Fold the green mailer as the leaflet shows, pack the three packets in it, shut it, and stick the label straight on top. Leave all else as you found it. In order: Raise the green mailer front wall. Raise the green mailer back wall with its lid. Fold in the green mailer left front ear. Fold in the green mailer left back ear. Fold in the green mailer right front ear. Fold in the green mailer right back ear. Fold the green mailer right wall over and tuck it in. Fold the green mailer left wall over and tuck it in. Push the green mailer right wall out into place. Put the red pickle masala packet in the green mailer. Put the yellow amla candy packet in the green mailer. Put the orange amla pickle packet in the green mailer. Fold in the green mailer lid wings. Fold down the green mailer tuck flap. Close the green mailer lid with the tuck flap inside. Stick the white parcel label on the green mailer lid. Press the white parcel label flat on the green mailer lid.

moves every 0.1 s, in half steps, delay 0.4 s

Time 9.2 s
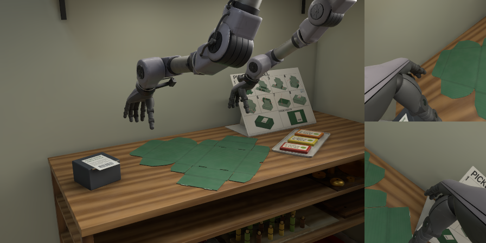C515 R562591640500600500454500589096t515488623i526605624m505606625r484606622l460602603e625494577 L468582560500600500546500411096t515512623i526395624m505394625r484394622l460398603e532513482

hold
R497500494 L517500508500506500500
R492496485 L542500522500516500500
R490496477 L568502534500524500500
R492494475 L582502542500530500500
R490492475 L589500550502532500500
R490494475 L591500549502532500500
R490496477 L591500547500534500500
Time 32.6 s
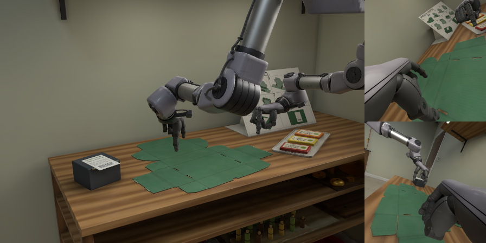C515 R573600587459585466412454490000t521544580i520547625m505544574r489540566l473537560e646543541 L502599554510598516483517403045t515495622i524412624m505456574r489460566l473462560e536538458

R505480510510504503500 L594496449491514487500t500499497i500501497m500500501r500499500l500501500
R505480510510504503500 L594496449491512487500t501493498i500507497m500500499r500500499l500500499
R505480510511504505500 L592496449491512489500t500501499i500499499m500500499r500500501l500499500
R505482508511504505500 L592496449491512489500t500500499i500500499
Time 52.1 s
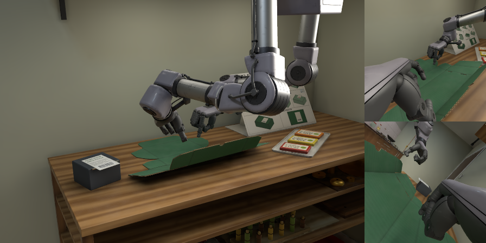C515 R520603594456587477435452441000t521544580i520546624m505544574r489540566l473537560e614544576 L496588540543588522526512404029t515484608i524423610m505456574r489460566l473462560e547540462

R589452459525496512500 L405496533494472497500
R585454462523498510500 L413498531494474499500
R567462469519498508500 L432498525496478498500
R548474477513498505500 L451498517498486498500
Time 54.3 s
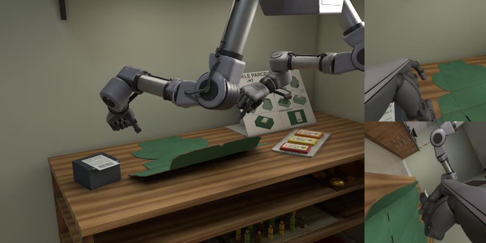C515 R554583579444583506441466427000t521544580i520547625m505544574r489540566l473537560e649528543 L457587556539586531558503418029t515484608i524423610m505456574r489460566l473462560e521541480

B510545434
B509540440
B507535449
B505524464
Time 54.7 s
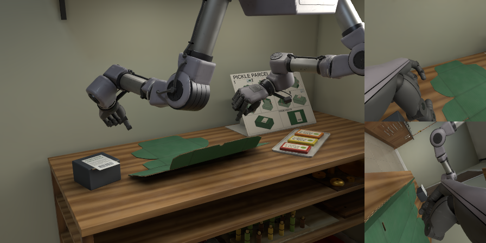C515 R549583572446583516429466439000t521544580i520547625m505544574r489540566l473537560e636528519 L449587567544587523541503409029t515484608i524423610m505456574r489460566l473462560e499541482

B502513480
hold
hold
hold
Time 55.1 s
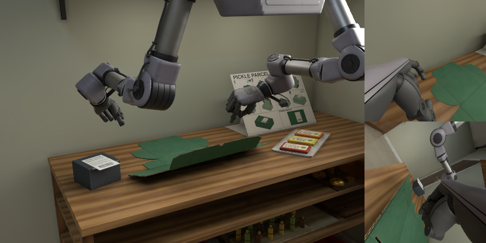C515 R544583567449583524420466451000t521544580i520547625m505544574r489540566l473537560e622528502 L445587578547587516527503404029t515484608i524423610m505456574r489460566l473462560e481541486

hold
hold
hold
R496520504491500495500 L498510504
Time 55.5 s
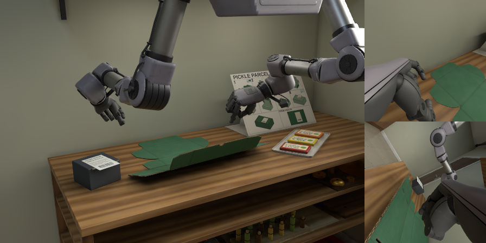C515 R545583567450583525420466451000t521544580i520547625m505544574r489540566l473537560e622528501 L445587579548587516526503404029t515484608i524423610m505456574r489460566l473462560e480541486

R491544509483502490500 L495522507
R487560515477502486500 L493524511
R487568513474500482500 L493526509
R489570511474500482500 L493530511
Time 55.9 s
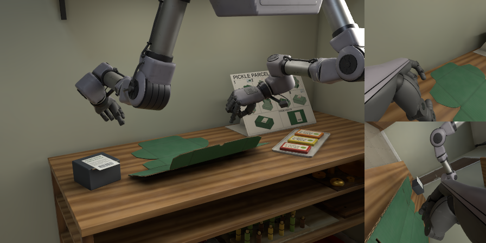C515 R545585567451584523419466452000t521544580i520547625m505544574r489540566l473537560e621529502 L445588579548587516526503404029t515484608i524423610m505456574r489460566l473462560e480541487

R491570507476502484500 L491536513500502500500
R500566500487502491500 L491538513
R507562489498500498500 L493538513
R511554485511500507500 L493538511
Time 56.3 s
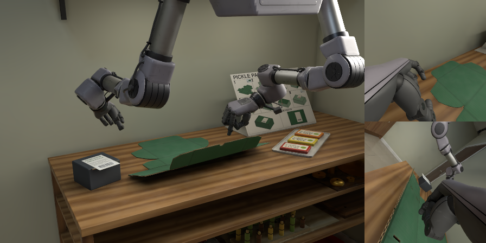C515 R542599569461592507415467459000t521544580i520547625m505544574r489540566l473537560e614536511 L444594581548586516526503404029t515484608i524423610m505456574r489460566l473462560e479540491

R507542487521500514500 L491534511
R507538485526500516500 L491534513
R509538487528500515500 L493534513
R509532489523500514500 L493526509
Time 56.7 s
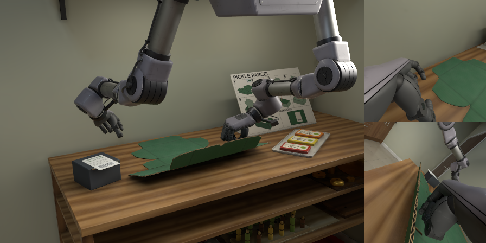C515 R543613568463593505414468460000t521544580i520547625m505544574r489540566l473537560e613538516 L442602584548586515525503403029t515484608i524423610m505456574r489460566l473462560e477539497

R507526493517502510500 L495520507
R502524496511502505500 L495518507
R500522498504500502500 L497516506
R500520500
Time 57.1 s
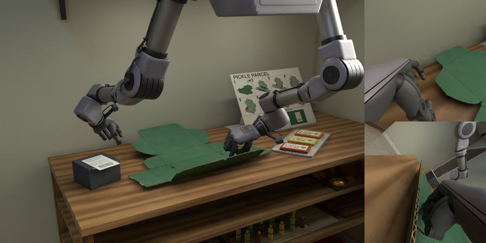C515 R544621566452585521418466454000t521544580i520547625m505544574r489540566l473537560e617537515 L440609586548586515525503403029t515484608i524423610m505456574r489460566l473462560e475537504

L498502500500502502500
Ri500499500
L498498500500500500500
hold
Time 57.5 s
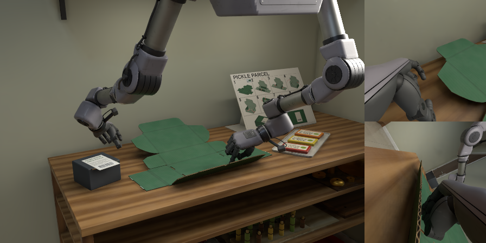C515 R544622566450583525419465453000t521544580i520548625m505544574r489540566l473537560e618536515 L440612587548586515525503403029t515484608i524423610m505456574r489460566l473462560e473535507

hold
L496498498
hold
Ri500498499 L496498498
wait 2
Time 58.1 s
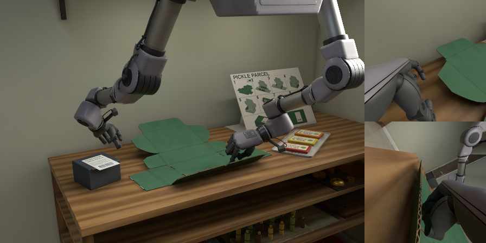C515 R544622565449582525419465453000t521544580i520548625m505544574r489540566l473537560e618537515 L439612588548587515525504403029t515484608i524423610m505456574r489460566l473462560e473535507

Ri500499500
Ri500500501 L502514502
Ri500499500 L509538507
Ri500498499 L523540514500502500500
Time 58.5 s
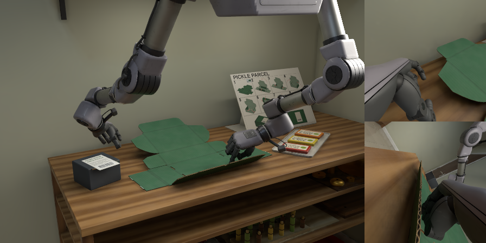C515 R544622565449582525419465453000t521544580i520548625m505544574r489540566l473537560e618537515 L439612587548587515525504403029t515484608i524423610m505456574r489460566l473462560e473535507

L546524522500508498500
L558504519501518494500
Ri500497499 L553482507501528492500
L535462489501532488500
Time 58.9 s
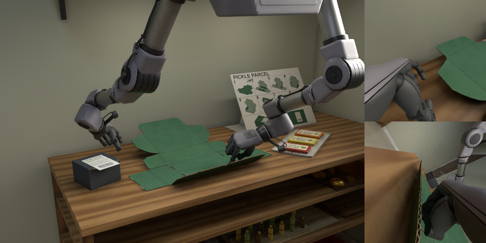C515 R544622566449583525419465453000t521544580i520548625m505544574r489540566l473537560e618537515 L441617589548586515524503403029t515484608i524423610m505456574r489460566l473462560e472533513

L522440476499534486500
Ri500498499 L513426469498534484500
R500520500 L513424467498532484500
L518432460499526486500
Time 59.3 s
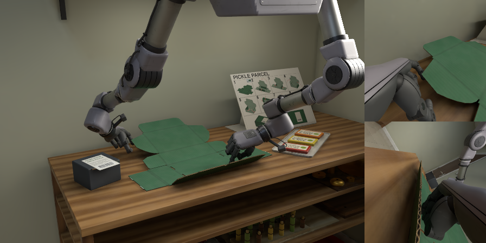C515 R544622565449582525419465453000t521544580i520547625m505544574r489540566l473537560e618537515 L452616591554584508510504401029t515484608i524423610m505456574r489460566l473462560e473532516

L527436449499518492500
Ri500499500 L534444440500510496500
L538446436500506498500i500501499
Ri500498499 L538456436500504498500
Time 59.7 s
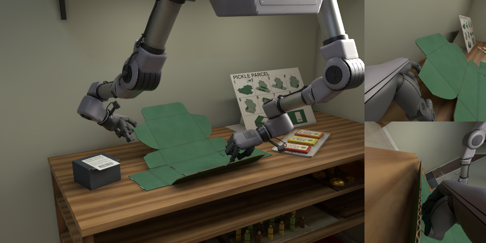C515 R544622565449582525419464453000t521544580i520547625m505544574r489540566l473537560e618537515 L456601584562578494486503401029t515484608i524423610m505456574r489460566l473462560e473534510

Ri500497499 L542468432500504498500
L543478428
Ri500496499 L547482423i500501500
Ri500497499 L547492425
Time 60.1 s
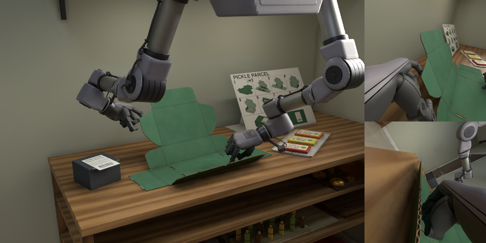C515 R544622566449583525419465453000t521544580i520548625m505544574r489540566l473537560e618537516 L464589572563577489479503402029t515484608i524423610m505456574r489460566l473462560e479540491

L545502427
L545512427i500501500
L545520427
L543530428
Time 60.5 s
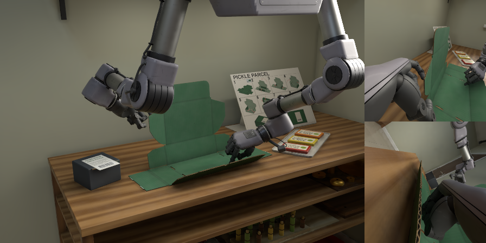C515 R544622565449582525419464453000t521544580i520547625m505544574r489540566l473537560e618537516 L474584556563577488478503402029t515484608i524423609m505456574r489460566l473462560e484541471

L542540432
L536544438
L531538449
L521526466i500501501
